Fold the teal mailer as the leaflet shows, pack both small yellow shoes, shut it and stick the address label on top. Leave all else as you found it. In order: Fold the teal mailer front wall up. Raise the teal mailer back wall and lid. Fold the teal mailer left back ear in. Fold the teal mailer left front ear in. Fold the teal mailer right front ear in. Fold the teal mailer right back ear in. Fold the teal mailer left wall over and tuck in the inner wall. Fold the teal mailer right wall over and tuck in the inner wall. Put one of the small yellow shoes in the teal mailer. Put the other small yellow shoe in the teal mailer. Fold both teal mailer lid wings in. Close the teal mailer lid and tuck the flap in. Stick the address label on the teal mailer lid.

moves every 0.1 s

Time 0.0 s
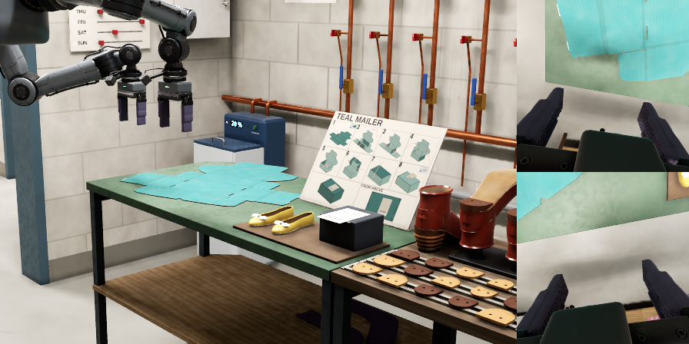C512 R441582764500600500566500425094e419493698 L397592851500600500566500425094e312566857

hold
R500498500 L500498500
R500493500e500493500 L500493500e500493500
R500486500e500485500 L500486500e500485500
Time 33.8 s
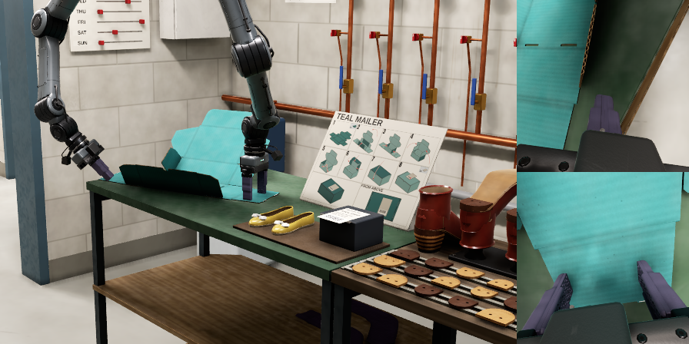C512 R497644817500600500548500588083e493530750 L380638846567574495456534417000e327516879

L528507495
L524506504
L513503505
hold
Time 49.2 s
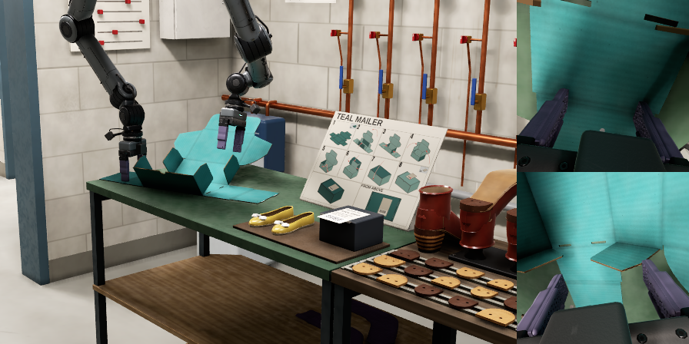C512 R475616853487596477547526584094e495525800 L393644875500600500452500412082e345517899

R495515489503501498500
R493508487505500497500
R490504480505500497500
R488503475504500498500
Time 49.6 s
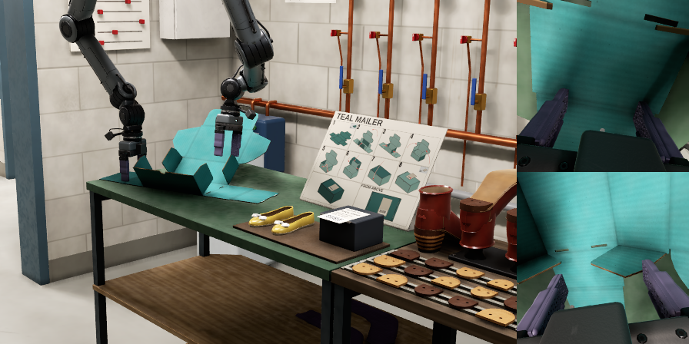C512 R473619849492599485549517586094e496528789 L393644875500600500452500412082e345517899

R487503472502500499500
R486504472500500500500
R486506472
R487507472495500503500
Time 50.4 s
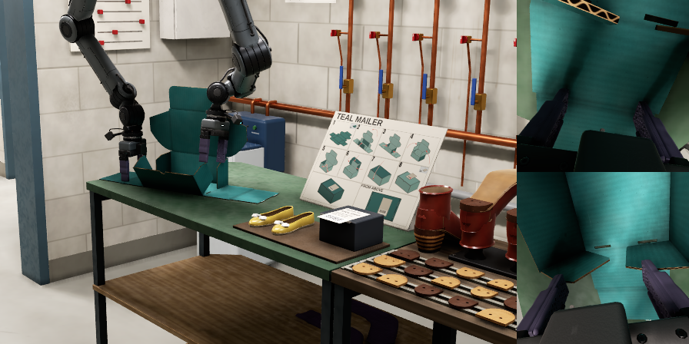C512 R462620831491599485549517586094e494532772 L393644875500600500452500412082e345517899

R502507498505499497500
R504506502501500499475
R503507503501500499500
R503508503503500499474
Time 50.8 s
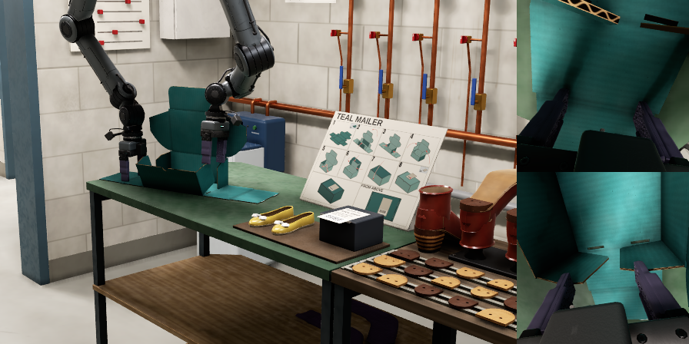C512 R464621833494599489549512586069e495531771 L393644875500600500452500412082e345517899

R503507501504500498500
R503507501504500497489
R503508502505500496500
R504507502508500496491
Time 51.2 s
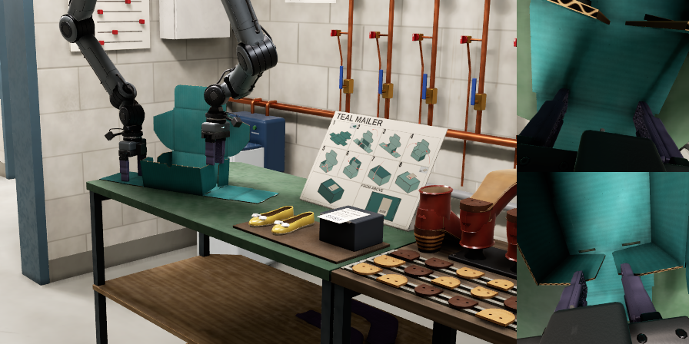C512 R465622835498600495549505587044e498531770 L393644875500600500452500412082e345517899

R504508503510500494500
R504507502511500493500
R502508500508500496500
R501509497
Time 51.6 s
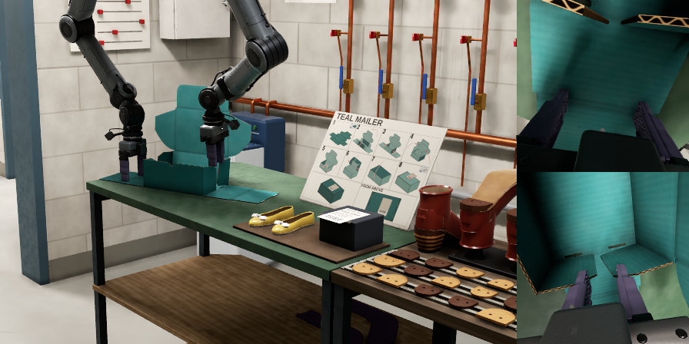C512 R466623837505599510549489586033e504527766 L393644875500600500452500412082e345517899

R501509496499500500500
R501509495497500501500
hold
hold
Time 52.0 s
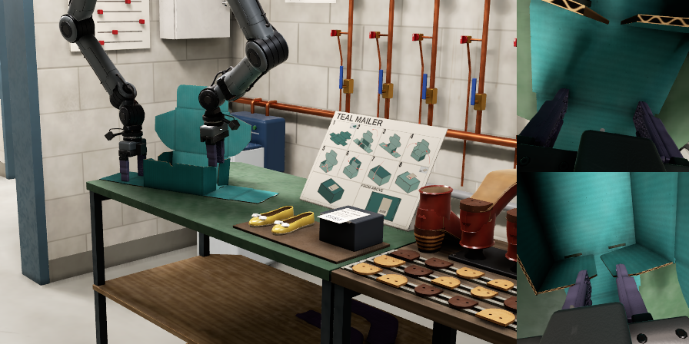C512 R466623837505599509549490587033e504528766 L393644875500600500452500412082e345517899

R500510495493500503495
R499511493488500506490
R499511493487500508500
R499511493488500507500
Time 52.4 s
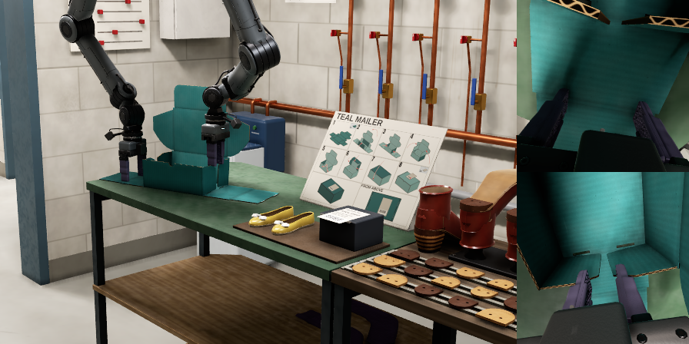C512 R465623836498600497549504587033e498530769 L393644875500600500452500412082e345517899

R500511494492500504500
hold
R501507497499500500500
hold
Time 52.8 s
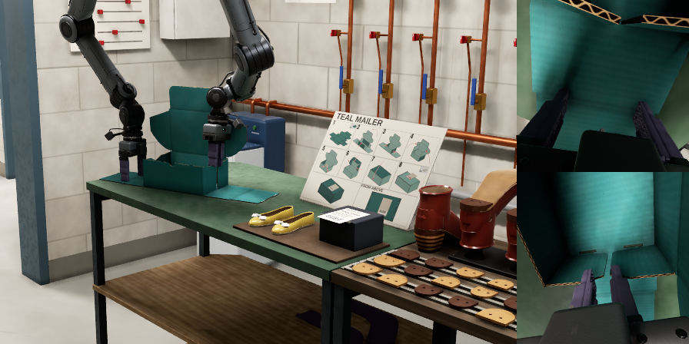C512 R465624835494599490549512587021e495531773 L393644875500600500452500412082e345517899

hold
L498495496500500500500
L497479496500501499500
L500463499499501497500
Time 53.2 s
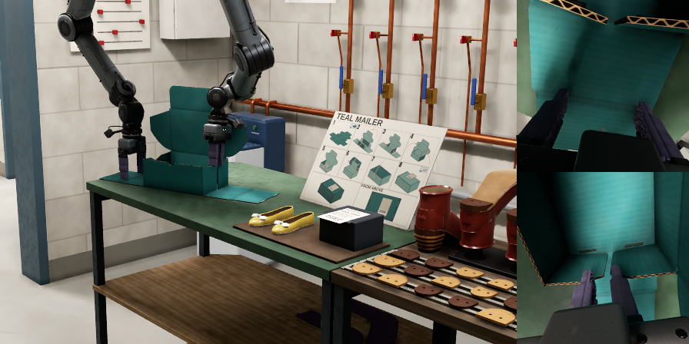C512 R465624835494599490549512587022e495532773 L393640873500600500451500413083e343515901

L503454500498500496500e482471519
L506452499497500494500
L509453499496500493500
L514454496495500493500
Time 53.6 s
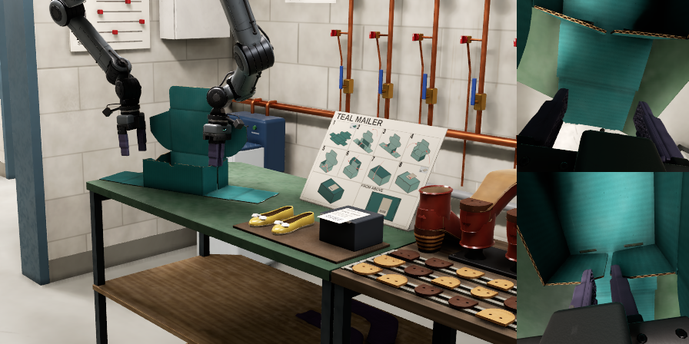C512 R465624835494599490549512587022e495531773 L395619873508600496451500413083e335502908

L519455493495500493500
L524458491496500493500
L528461491497500493500
L531466497497500494500
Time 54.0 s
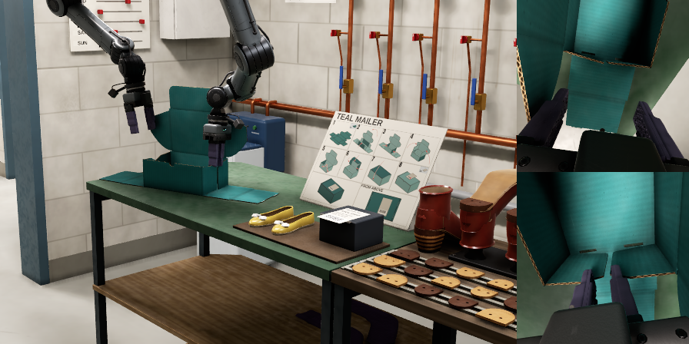C512 R465624835494599490549512587022e495531773 L405600870519598490451500413083e332495912

L530473507497500496500
L525486518
L516497523499499499500
L496505518500493500500
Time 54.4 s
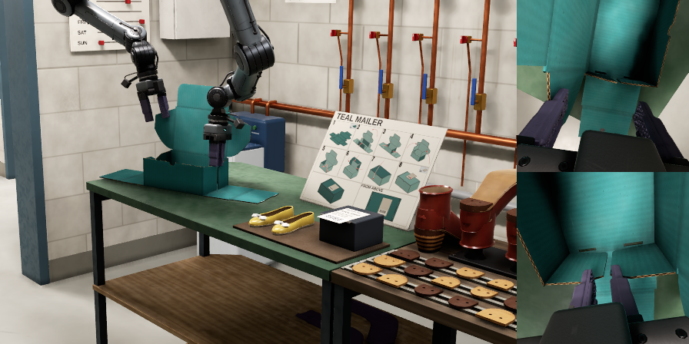C512 R466624835494599490549512587022e495531773 L416593876523597487452500412082e336494915

L475509509500485500500
L461513503500478500500
L456517503500473501496
L458524505499468502500
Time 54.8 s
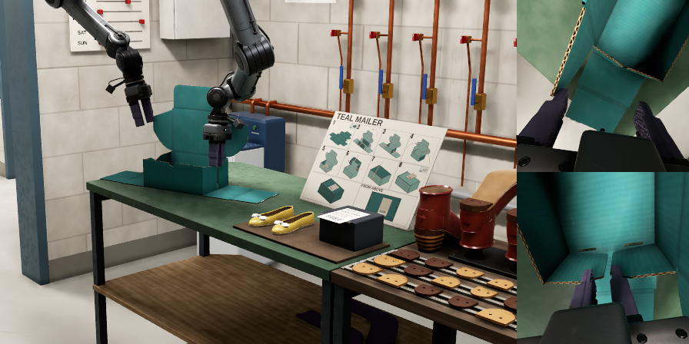C512 R465624835494599490549512587021e495531773 L402598879524597494481499402083e327487913

L463530506497465504489
L469536507495463505500e499511492
L475539508494461506483
L478541508494461507500
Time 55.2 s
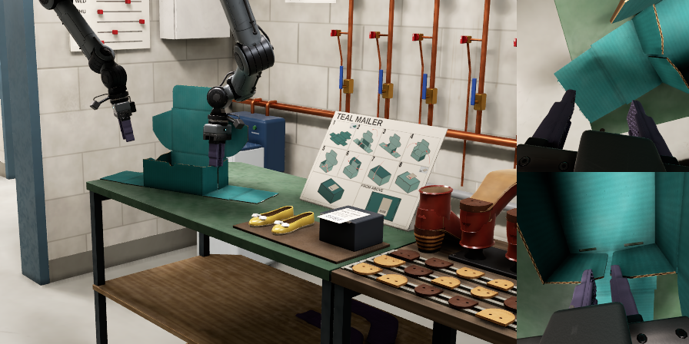C512 R465624835494599489549512587021e495531773 L388614882518598500538493408066e325491909

L479541507493462507494
L480540507493462507500
L481539507494465507500
L486536504496475505500
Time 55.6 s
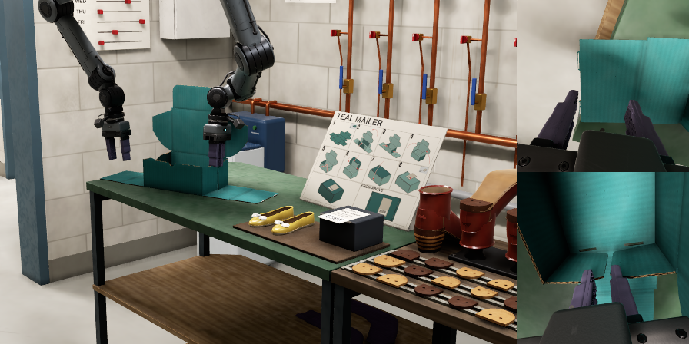C512 R465624835494599489549512587021e495531773 L379632885508600498582492444060e328502902

L492531502498486502500
L497518500
L499505501500499500500
hold
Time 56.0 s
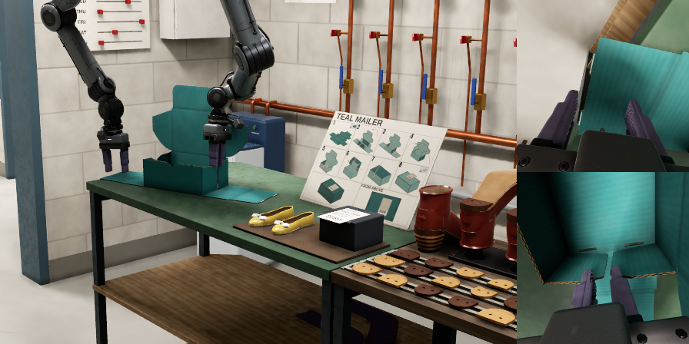C512 R465624835494599489549512587021e495531773 L377641886507600497589492455060e330507898

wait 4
L500500500
hold
hold
hold
L502507501500501501500
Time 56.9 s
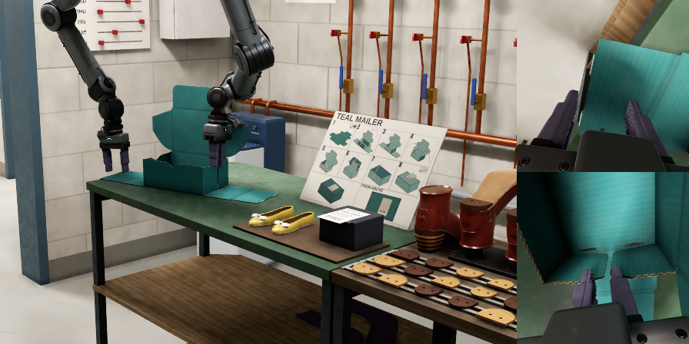C512 R465624835494599489549512587021e495531773 L377641886507600497589493455060e330507898

L505513501
L509510498
L508503496
L505500497
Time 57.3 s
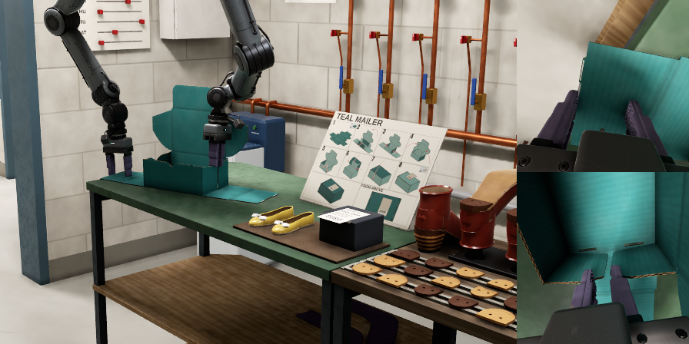C512 R465624835494599489549512587021e495531773 L380644886505600497589494454060e334511896

L504500497498500500500
R499507498 L505499497491500503500
L504498497485501506497e518506511
L504498497488505505500
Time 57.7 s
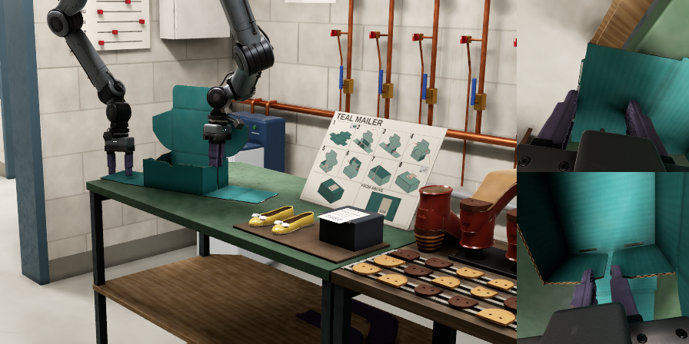C512 R465624835494599489549512587021e495531773 L380644886500599485589493454060e337512899

L504498495494509500500
L503493494494506492500
L505487495491500486500
L508480495
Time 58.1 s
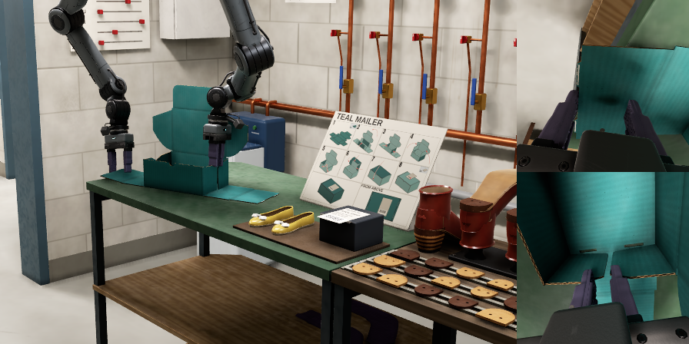C512 R465624835494599489549512587021e495531773 L380641885507597475584481449058e336509901

L513475492501499498500
L519474489510499501500
L524475486515498501500
L528479482512498500500
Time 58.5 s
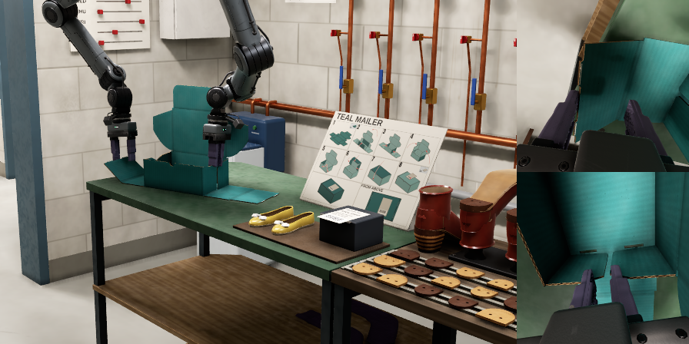C512 R465624835494599489548512587021e495531773 L385629883506599489585490449058e330504902

L530484480508498499500
L527491483
L525498484
L524502486500500500500e514515495
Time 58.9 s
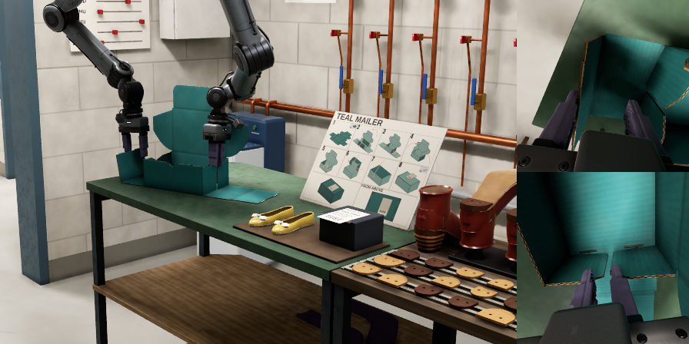C512 R465624835494599490548512587021e495531773 L397625875506600496586493450057e333509899

L521504487
L512503492
L502499498
L492489504
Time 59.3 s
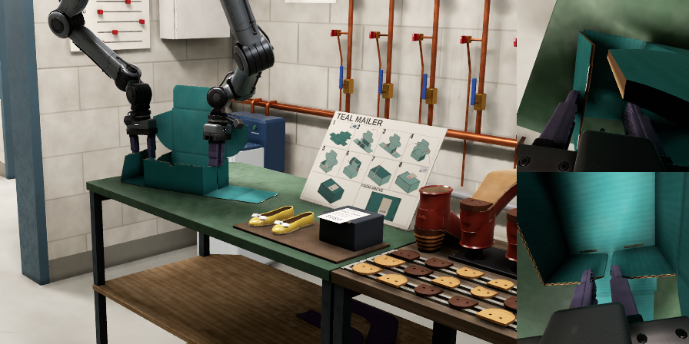C512 R465624835494599490549512587021e495531773 L403626872506600497586494450057e337512898

L484479509
L473477515
L466481519500500501500
L461491522501500502500
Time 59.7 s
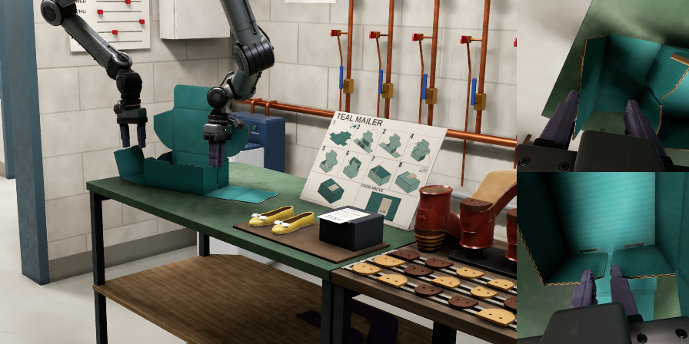C512 R465624835494599490549512587021e495531773 L392617878505600497586494450057e329501903

L459500523501500502500
L458503523502500502500
L459505523502500503500
L464514521
